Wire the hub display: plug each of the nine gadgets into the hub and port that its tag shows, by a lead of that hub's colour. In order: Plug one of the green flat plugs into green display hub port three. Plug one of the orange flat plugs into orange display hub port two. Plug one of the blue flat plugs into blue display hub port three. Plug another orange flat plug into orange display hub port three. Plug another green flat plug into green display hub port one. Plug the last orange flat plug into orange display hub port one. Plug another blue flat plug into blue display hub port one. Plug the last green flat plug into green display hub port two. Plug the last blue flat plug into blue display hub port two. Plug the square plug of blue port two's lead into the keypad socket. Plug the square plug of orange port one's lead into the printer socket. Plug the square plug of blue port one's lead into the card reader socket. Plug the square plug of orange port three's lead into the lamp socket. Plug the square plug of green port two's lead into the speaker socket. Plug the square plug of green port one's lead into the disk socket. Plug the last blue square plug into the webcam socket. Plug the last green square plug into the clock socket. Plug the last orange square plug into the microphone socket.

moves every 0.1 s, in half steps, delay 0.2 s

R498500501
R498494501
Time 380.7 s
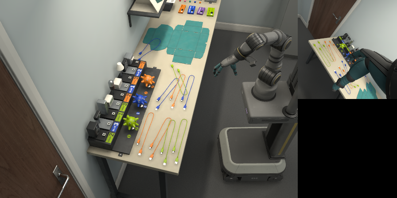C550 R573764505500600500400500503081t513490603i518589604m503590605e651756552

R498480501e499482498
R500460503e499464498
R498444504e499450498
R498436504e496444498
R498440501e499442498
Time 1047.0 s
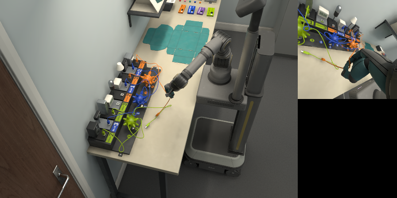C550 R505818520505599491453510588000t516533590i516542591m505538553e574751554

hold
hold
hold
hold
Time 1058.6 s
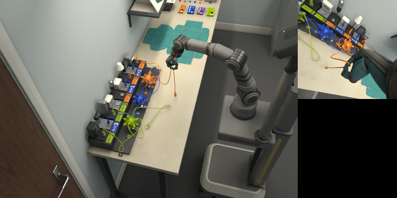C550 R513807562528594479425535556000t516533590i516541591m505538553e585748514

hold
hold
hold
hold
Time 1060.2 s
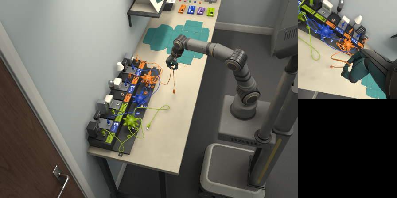C550 R513807562528594479425535556000t516533590i516541591m505538553e585748514

hold
hold
hold
hold
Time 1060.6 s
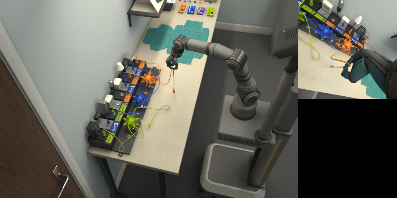C550 R513807562528594479425535556000t516533590i516541591m505538553e585748514

hold
hold
hold
hold
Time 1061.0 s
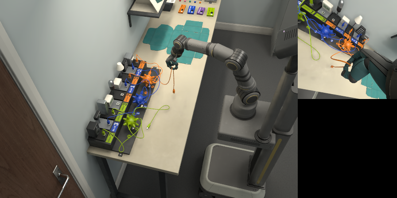C550 R513807562528594479425535556000t516533590i516541591m505538553e585748514

hold
R503512508
R507528517
R513550528501498502500
R518564539501496502500
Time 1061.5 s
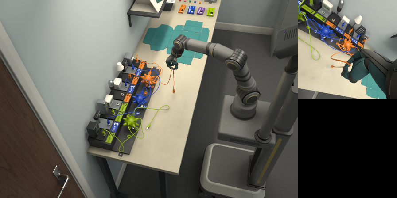C550 R513807562528594479425534556000t516533590i516541591m505538553e585748514

R525574544502494503500
R528578549502494503500
R532578551504494505500
R533578552504496505500
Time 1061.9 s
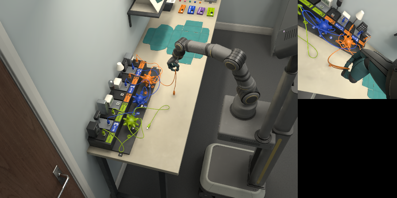C550 R516816567527594480424534555000t516533590i516541591m505538553e584749515

R533576552504496505500
R534576554505496506500
R536576553505496506500
R537574555505496506500e480516530
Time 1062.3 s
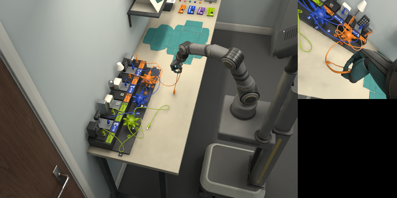C550 R521829575526595483421531553000t516533590i516541591m505538553e582750518

R536574556504496505500
R536574556504496505500
R534572557504498505500
R537572557504498505500
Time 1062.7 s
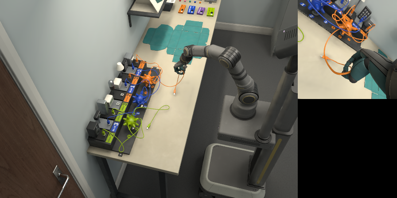C550 R526840583523596485419527552000t516533590i516541591m505538553e579752523

R537572557502498506500
R538572559502498506500
R536570560504498505500
R535568559504498505500
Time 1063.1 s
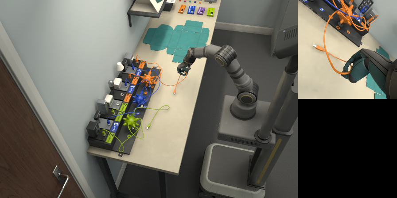C550 R532852592521597487418525551000t516533590i516541591m505538553e576756531

R528556549
R521544536502500503500
R514526522
hold
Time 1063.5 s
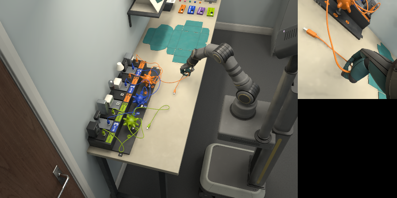C550 R537863601519598488417522551000t516533590i516541591m505538553e575761541

hold
hold
hold
hold
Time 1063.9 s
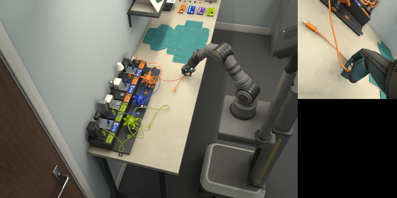C550 R539866604518598489416521551000t516533590i516541591m505538553e576763544

hold
hold
R499500498
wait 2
Rt499502499i500498499m500500501
Rt498491502i498510502m500500503
Rt497480502i497524502m500499507
Rt498477501i497526501m500499508
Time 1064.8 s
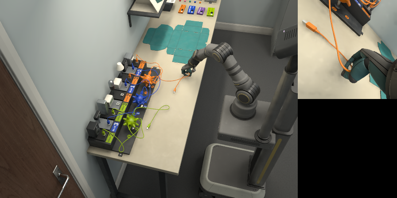C550 R539866604518598489416521551000t516533591i516541591m505538553e576763544

Ri498519500m500499506
Ri499509499
hold
hold
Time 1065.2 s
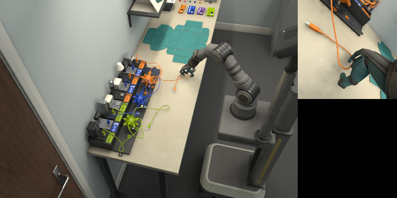C550 R539866604518598489416521551028t513511592i513567593m505536561e576763544

R498496501t500499500
R500492500
R500482500
R500470500
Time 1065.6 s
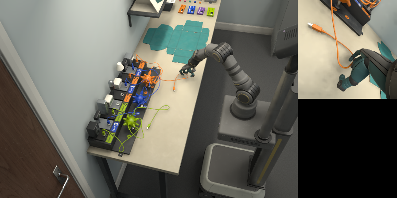C550 R539866604518598489416521551032t513509592i513570592m505536562e576763544

R500454500
R498440501
R500430500
R500424500
